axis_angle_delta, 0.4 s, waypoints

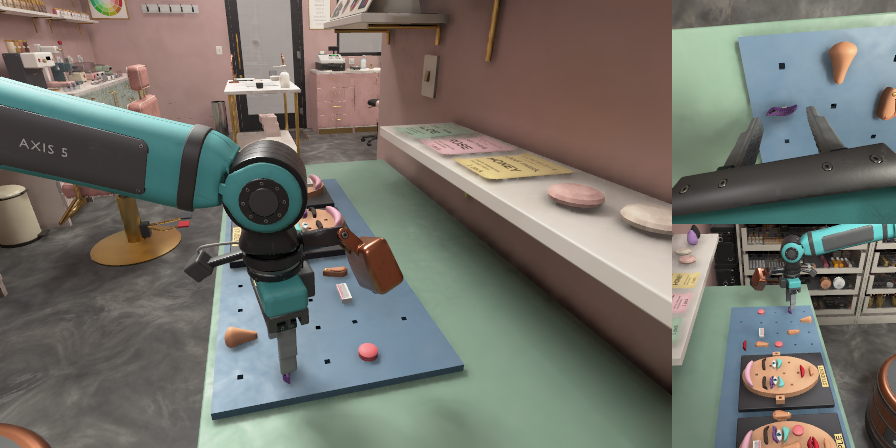R 758 7 57, 0 0 -100, -30 95 1, 56. Camera 802 -376 418, 7 90 -43, 100 -8 -1

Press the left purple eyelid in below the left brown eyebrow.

position: -0.1 -0.5 -0.7; rotation: -0.70 0.07 0.71 0.6
